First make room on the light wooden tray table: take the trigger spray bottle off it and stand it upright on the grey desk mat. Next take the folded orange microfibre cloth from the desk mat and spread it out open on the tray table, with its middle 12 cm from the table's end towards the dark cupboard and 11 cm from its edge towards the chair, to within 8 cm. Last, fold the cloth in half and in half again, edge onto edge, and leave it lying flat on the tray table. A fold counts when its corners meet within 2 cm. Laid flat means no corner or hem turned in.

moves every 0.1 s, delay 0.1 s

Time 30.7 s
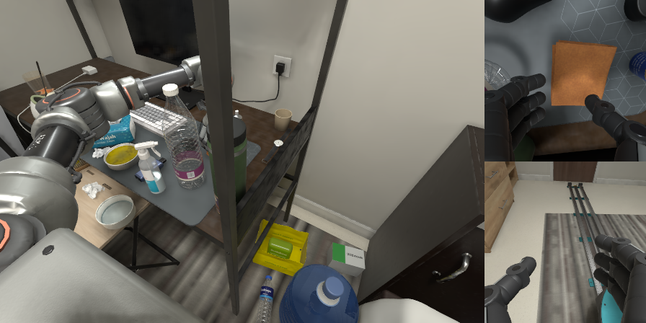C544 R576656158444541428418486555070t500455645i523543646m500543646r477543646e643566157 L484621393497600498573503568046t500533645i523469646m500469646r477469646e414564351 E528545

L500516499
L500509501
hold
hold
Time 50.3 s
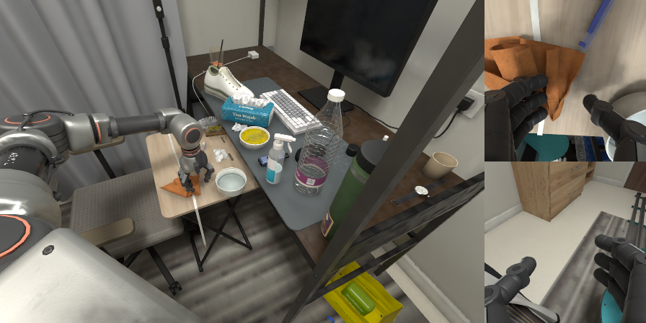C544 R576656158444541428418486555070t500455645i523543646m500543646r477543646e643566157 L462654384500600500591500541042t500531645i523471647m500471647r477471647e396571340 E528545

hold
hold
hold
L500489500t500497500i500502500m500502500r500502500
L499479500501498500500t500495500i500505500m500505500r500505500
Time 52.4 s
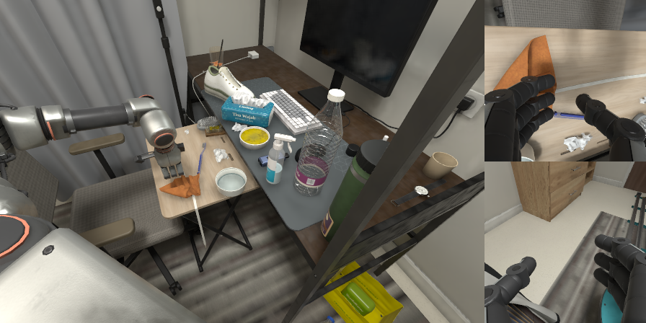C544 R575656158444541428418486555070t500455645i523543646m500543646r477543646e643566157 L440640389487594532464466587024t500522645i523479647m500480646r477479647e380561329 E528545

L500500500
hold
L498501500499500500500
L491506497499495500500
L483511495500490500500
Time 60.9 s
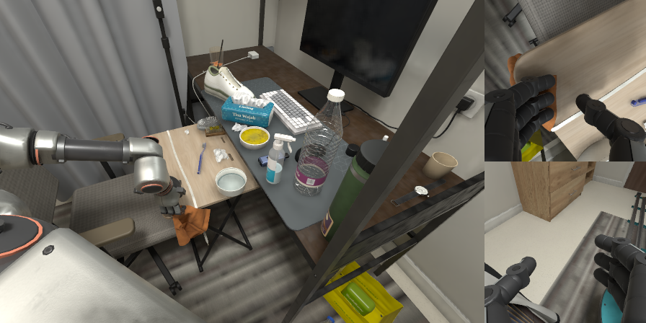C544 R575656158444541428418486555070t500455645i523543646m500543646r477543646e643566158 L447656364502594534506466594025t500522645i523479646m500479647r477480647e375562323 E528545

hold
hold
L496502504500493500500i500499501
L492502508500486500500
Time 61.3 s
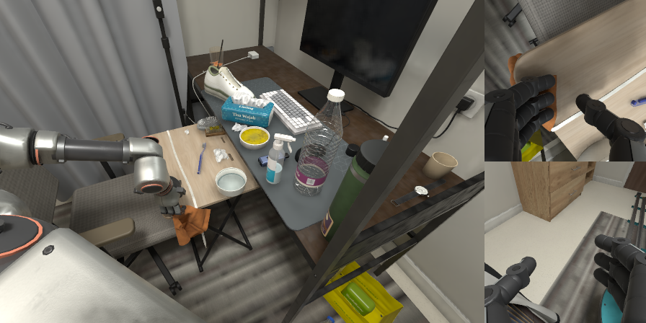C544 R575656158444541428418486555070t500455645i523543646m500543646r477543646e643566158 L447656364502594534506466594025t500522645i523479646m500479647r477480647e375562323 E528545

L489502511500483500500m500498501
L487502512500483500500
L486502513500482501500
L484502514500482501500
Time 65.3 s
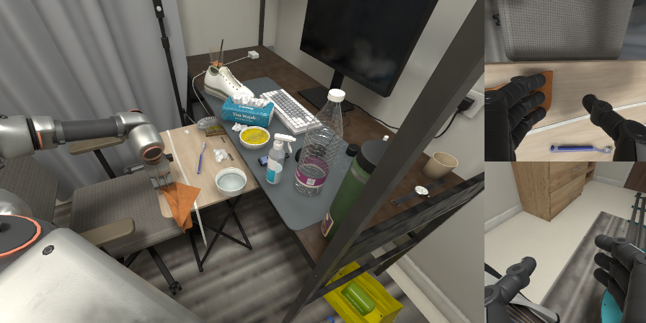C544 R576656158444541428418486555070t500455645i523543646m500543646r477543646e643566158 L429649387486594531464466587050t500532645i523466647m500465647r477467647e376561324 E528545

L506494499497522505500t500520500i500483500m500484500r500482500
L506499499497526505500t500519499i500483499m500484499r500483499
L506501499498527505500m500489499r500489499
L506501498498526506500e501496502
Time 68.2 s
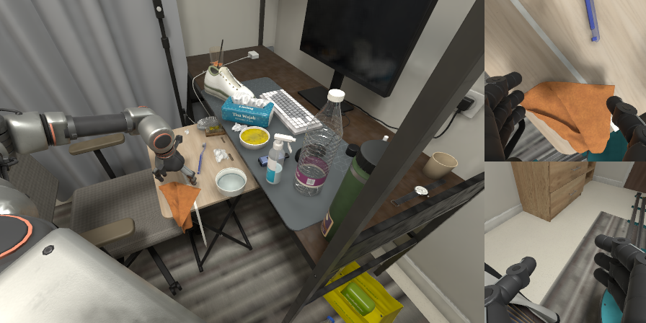C544 R576656158444541428418486555070t500455645i523543646m500543646r477543646e643566157 L445649383502598517596504471099t500560645i523442646m500443646r477443647e380562328 E528545

L500518500
L500517500
L499513500
L500509500e503500503
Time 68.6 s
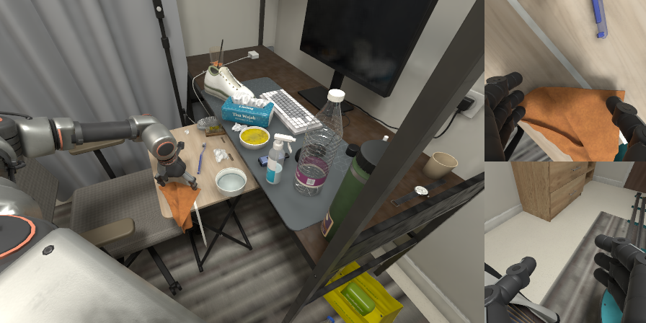C544 R576656158444541428418486555070t500455645i523543646m500543646r477543646e643566157 L444656383501599517595504470099t500559645i523443646m500443646r477443647e382565330 E528545

L500505500
hold
hold
L502503496500496501500t500501500i500499500m500499500r500499500
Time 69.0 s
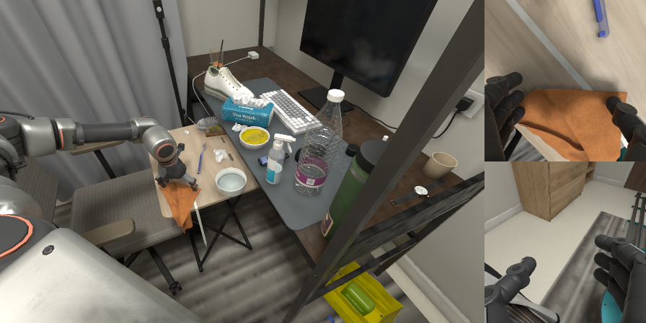C544 R575656158444541428418486555070t500455645i523543646m500543646r477543646e642566158 L445657384502598517595504470098t500559645i523443646m500443646r477442646e382565330 E528545

L506503493500492501500t500503500i500498500m500497500r500498500
L509503491500489501500t500504500r500498500
L510503489500488501500i500498500r500498500
L511503487500487501500t500506500i500497500m500497500r500497500
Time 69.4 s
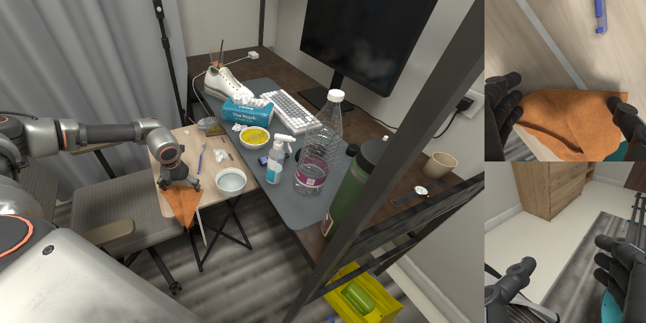C544 R575656158444541428418486555070t500455645i523543646m500543646r477543646e643566158 L447657381500598517598504482102t500561645i523441646m500441646r477440646e383565331 E528545

L511503486500487501500t500504500i500498500m500499500
L511503485500487501500t500507500i500496500m500496500r500496501
L512503484499487501500t500504500i500498500m500498500r500498501
L511503484499487501500t500505500i500496500m500496500r500497501
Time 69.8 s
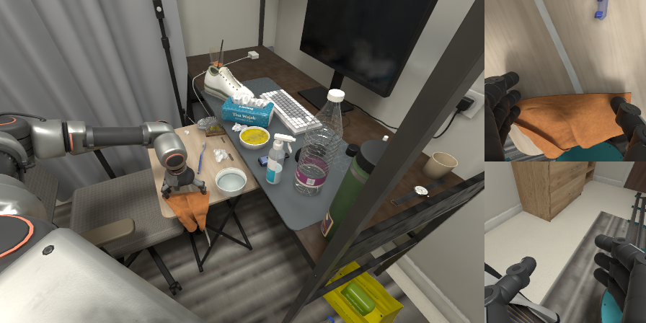C544 R576656158444541428418486555070t500455645i523543646m500543646r477543646e643566158 L452658375496598517600503502110t500566645i523438646m500438647r477436647e385566332 E528545

L510503485500488501500i500498500m500498500
L509503485500490501500t500504499r500497500
L507503486500491501500
L506503487499493501500r500498499
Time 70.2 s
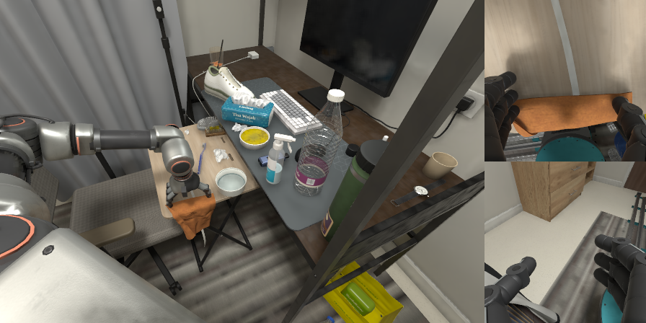C544 R576656158444541428418486555070t500455645i523543646m500543646r477543646e643566158 L456657369493598516598504518114t500567645i523436646m500435647r477435647e387568334 E528545

L505503490499494500500
L503503494
L501503497500499501500t500502500r500498499
hold
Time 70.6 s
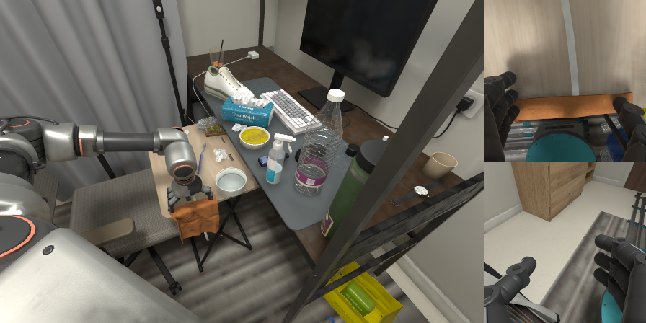C544 R575656158444541428418486555070t500455645i523543646m500543646r477543646e643566158 L458658365493599515597503525115t500568645i523436646m500435647r477435647e388569334 E528545

hold
Lt500501500
hold
hold
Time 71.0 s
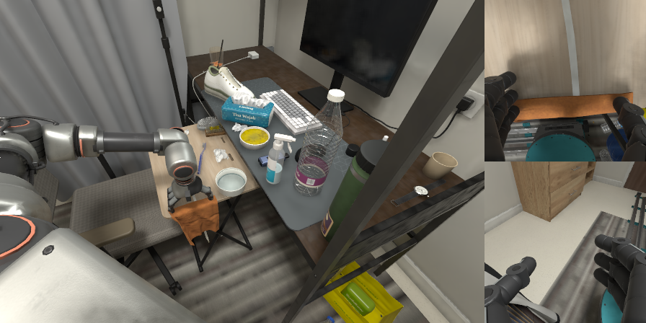C544 R576656158444541428418486555070t500455645i523543646m500543646r477543646e643566158 L458658365492598516597503525115t500568645i523436646m500435647r477435647e388569335 E528545

Lt500501500
Lt500499500
hold
hold
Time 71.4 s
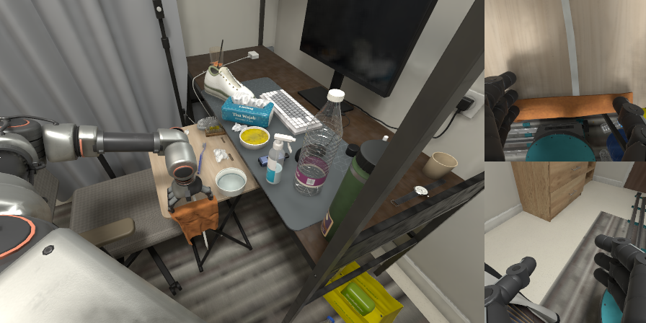C544 R576656158444541428418486555070t500455645i523543646m500543646r477543646e643566158 L458658365493598516597503525114t500568645i523436646m500435647r477435647e388569334 E528545

hold
hold
hold
hold
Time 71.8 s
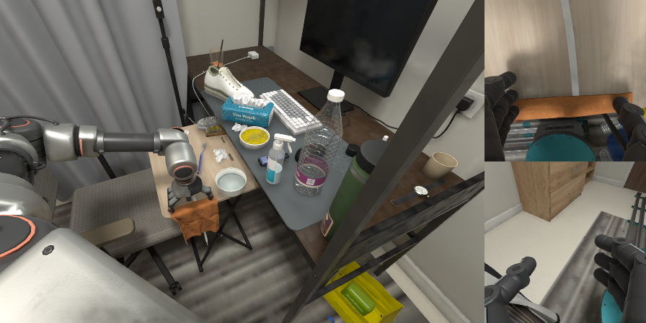C544 R575656158444541428418486555070t500455645i523543646m500543646r477543646e643566158 L458658365493598516597503525114t500567645i523436646m500435647r477435646e388569334 E528545

Lt500499500
hold
Lt500498501r500499500
hold
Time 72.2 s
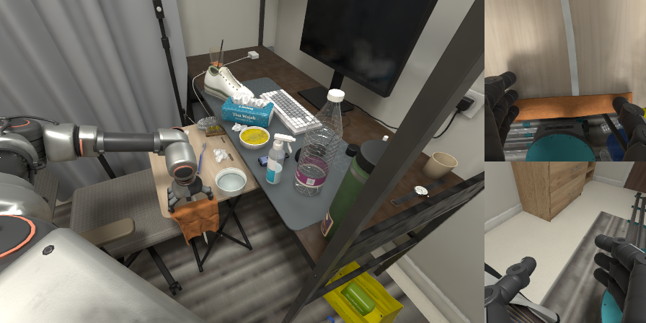C544 R575656158444541428418486555070t500455645i523543646m500543646r477543646e643566158 L458658365492598516597503525114t500567644i523436646m500435647r477435646e388569334 E528545

hold
hold
hold
hold
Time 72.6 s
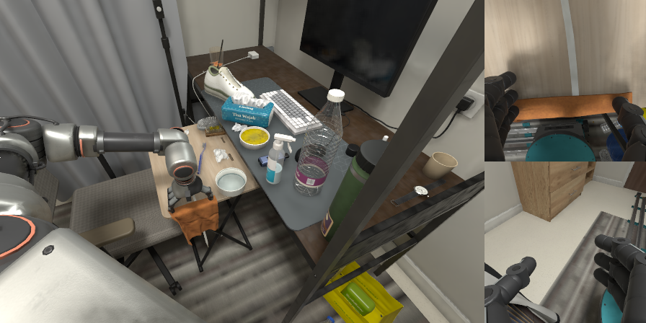C544 R575656158444541428418486555070t500455645i523543646m500543646r477543646e643566158 L458658365493598516597503525114t500567645i523436646m500435647r477435647e388569335 E528545

Lt500498501
Lr500500499
hold
L499503500
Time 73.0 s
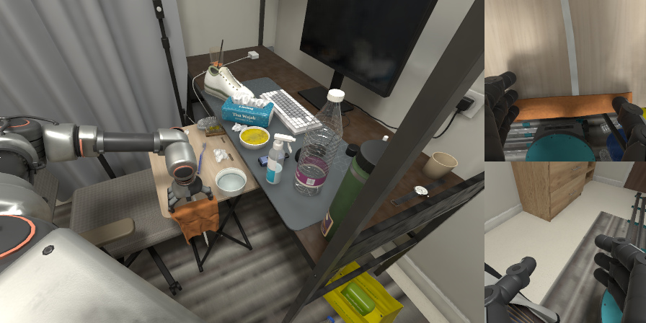C544 R575656158444541428418486555070t500455645i523543646m500543646r477543646e643566158 L458658365493598516597503525114t500567645i523436646m500435647r477435646e388569335 E528545

hold
Lt500497500r500499500
hold
Lr500500501
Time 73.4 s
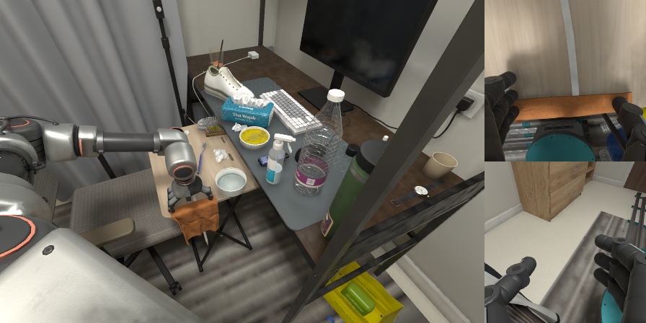C544 R575656158444541428418486555070t500455645i523543646m500543646r477543646e643566158 L458658365493598516597503525114t500567645i523436646m500435647r477435646e388569334 E528545

Lr500500501
Lt500497501
hold
hold
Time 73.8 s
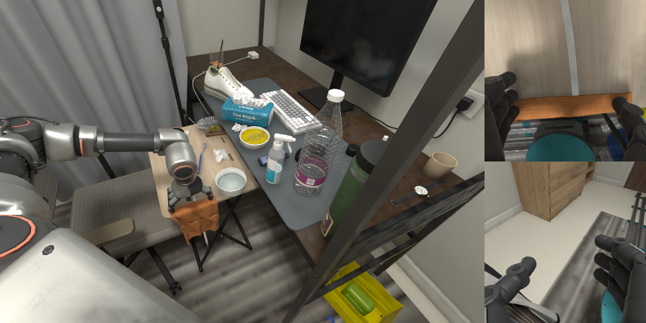C544 R575656158444541428418486555070t500455645i523543646m500543646r477543646e643566158 L458658365493598516597503525113t500567645i523436646m500435647r477435647e388569335 E528545

hold
hold
hold
hold
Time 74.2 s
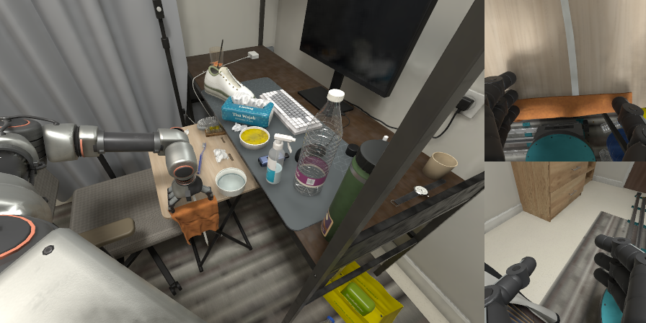C544 R575656158444541428418486555070t500455645i523543646m500543646r477543646e643566158 L458658365493598516597503525113t500567645i523436646m500435647r477435647e388569335 E528545

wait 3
Lt500497502
L495503503
L488503509
L481503515
L478503519
L478503521t500496501
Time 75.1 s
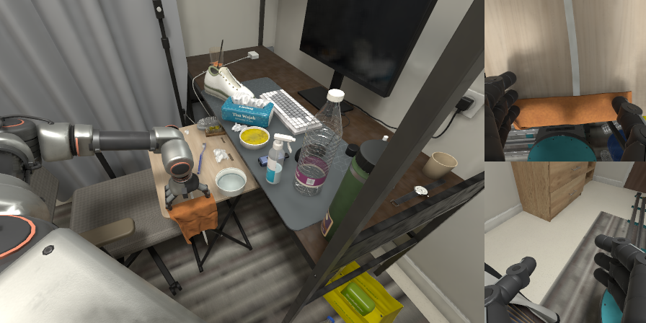C544 R575656158444541428418486555070t500455645i523543646m500543646r477543646e642566158 L454657369493599516597503525114t500567645i523436646m500435647r477436647e386568333 E528545

L479503522
L480503523t500496500
L481503524r500499500
L483503525
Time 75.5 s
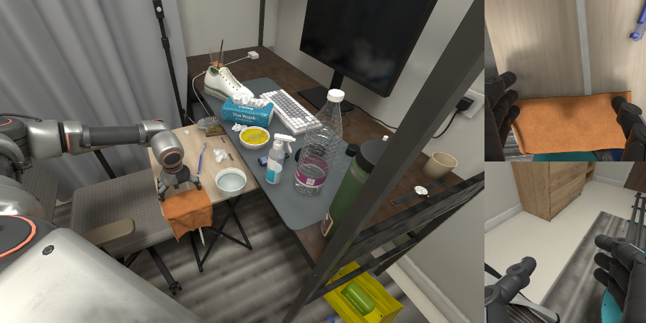C544 R575656158444541428418486555070t500455645i523543646m500543646r477543646e643566158 L446657378493599515597503525113t500566646i523436646m500435647r477435647e383566331 E528545

L485503527
L486503527
L487503527t500499500
L487503527
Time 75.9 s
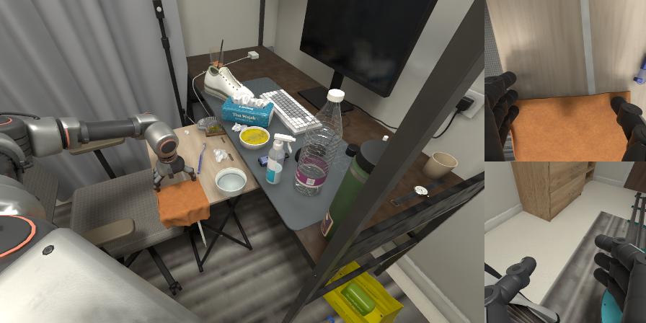C544 R575656158444541428418486555070t500455645i523543646m500543646r477543646e643566158 L439657388493599515597503525112t500565645i523436646m500435647r477434647e384567332 E528545

L487503528
L488503526r500501500e509501508
L489503524t500499501
L491503518
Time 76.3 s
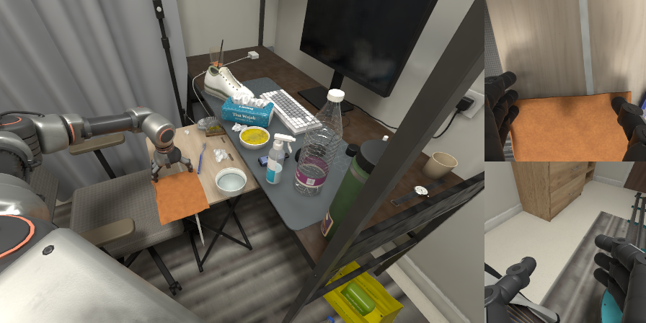C544 R576656158444541428418486555070t500455645i523543646m500543646r477543646e643566158 L434657400493599515597503525113t500566645i523436646m500435647r477434647e387567334 E528545

L495503509
hold
hold
hold
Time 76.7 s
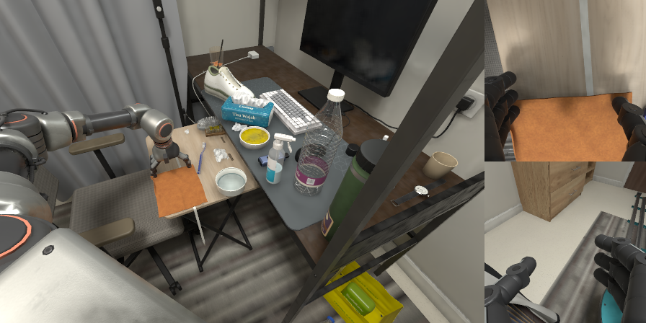C544 R575656158444541428418486555070t500455645i523543646m500543646r477543646e643565158 L432657404493599515597503525114t500567645i523436646m500435647r477435647e389568336 E528545

hold
hold
hold
hold
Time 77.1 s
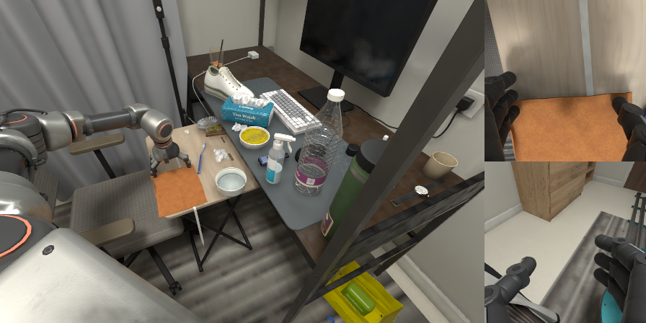C544 R575656158444541428418486555070t500455645i523543646m500543646r477543646e643565158 L432657404493598516597503525114t500567645i523436646m500435647r477435647e388567336 E528545

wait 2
Lt500497501
L499499501
L499488501
L500476499500497500500t500495500i500504500m500504500r500504500
L503468494501491498500t500492500i500510500m500510500r500509500
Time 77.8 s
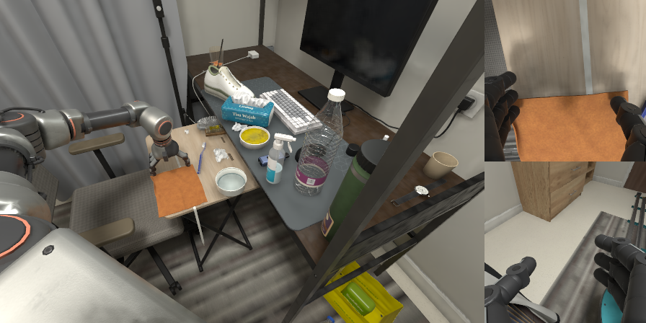C544 R576656158444541428418486555070t500455645i523543646m500543646r477543646e643565157 L432654404492598515597504526111t500565646i523436646m500436647r477436647e388567335 E528545

L505466489503485496500t500490499i500512500m500512500r500512500
L508471483505478494500i500512500m500512500r500512500
L510475480506472492500t500494499i500511500m500511500r500512500
L510477479506471491500t500495500i500505500m500505500r500505500
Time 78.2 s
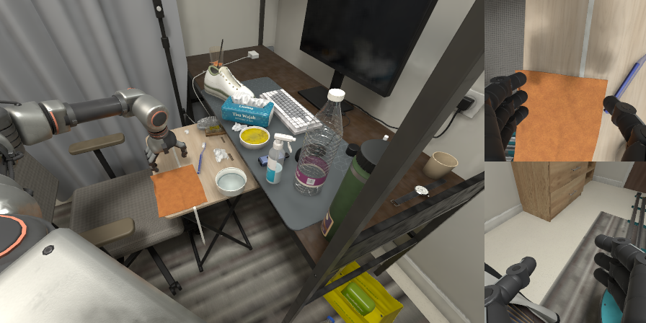C544 R576656158444541428418486555070t500455645i523543646m500543646r477543646e643565158 L435640398494598520586495550089t500555645i523449646m500448647r477448647e382561331 E528545

L511477479506471491500t500494500i500505500m500505500r500505500
L511478479506470491500i500501500m500501500r500501500
L511477479507470491500t500499500i500504500m500504500r500504500
L511477479507470491500i500501500m500502500r500502500
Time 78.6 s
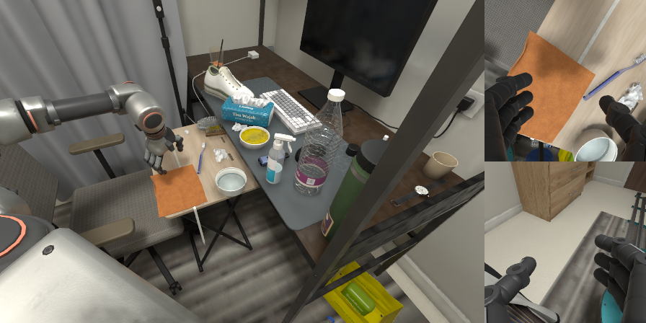C544 R576656158444541428418486555070t500455645i523543646m500543646r477543646e643565158 L440630390497596528555478581079t500550645i523454646m500453647r477453647e377557325 E528545

L511477479506470491500t500500499m500501500r500501500
L511478479506470491500t500494500i500503500m500503500r500502500
L511478479506471491500t500496500i500500501m500500501r500499500
L511478480506472491500t500496500i500502500m500502500r500502500
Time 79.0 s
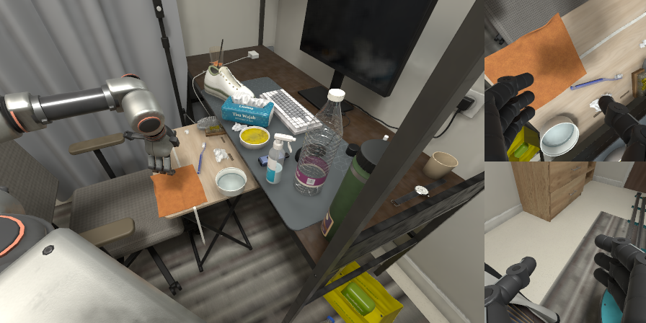C544 R576656158444541428418486555070t500455645i523543646m500543646r477543646e643565158 L444620380495593537511464593075t500549645i523456646m500456647r477455647e374554322 E528545

L510480482505474492500t500499500i500499500m500499500r500499500
L508485486504479494500
L505490491503486496500r500499500
L502495495501493498500
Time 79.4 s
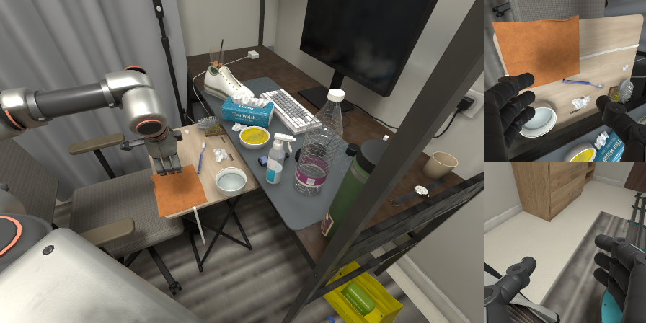C544 R575656158444541428418486555070t500455645i523543646m500543646r477543646e643565158 L448612373491591541475458587074t500547645i523456647m500456647r477455647e374554323 E528545

hold
hold
L501500501
L502500501
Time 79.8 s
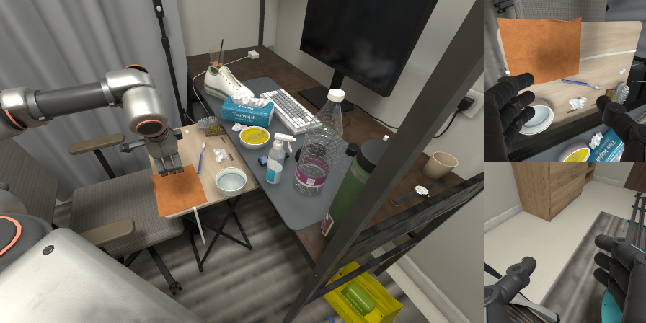C544 R576656158444541428418486555070t500455645i523543646m500543646r477543646e643565158 L448611373490591541471458586074t500547645i523455647m500455647r477455647e375554323 E528545

L503500501 B500500501
L505500502 B499501503
L507500502500501500500 B498502505
L508501503 B498502506
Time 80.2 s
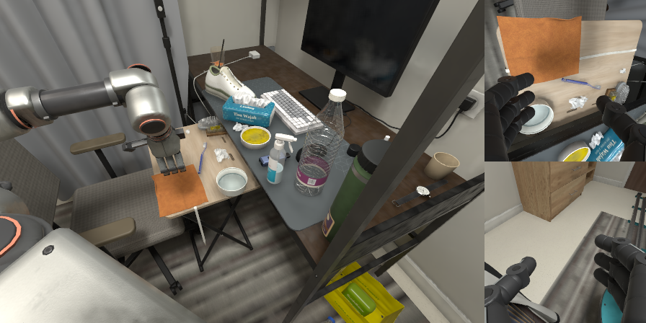C544 R575656158444541428418486555070t500455645i523543646m500543646r477543646e643565157 L450611373490591541472458586074t500547645i523455647m500455647r477455647e376554325 E528545

L510500504500502500500e508500509 B498502507
L513500504 B497502509
L515500504500502500500 B496502510
L517500504500503500500 B496503511
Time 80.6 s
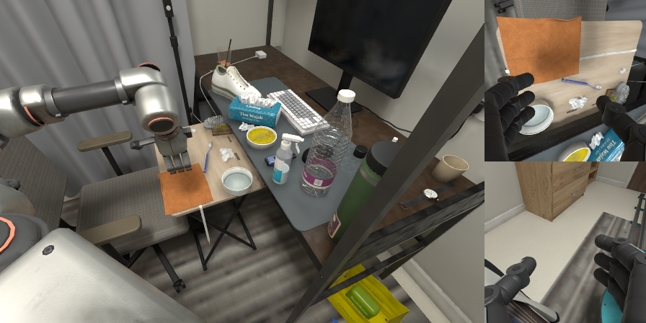C544 R575656158444541428418486555070t500455645i523543646m500543646r477543646e643565157 L455611375491591541474458587074t500547645i523455647m500455647r477455647e380555329 E528545

L519500506500503500500 B496504512
L521501507500503500500 B496504514
L523500506500503500500 B495504515
L525499505500503500500 B494505516
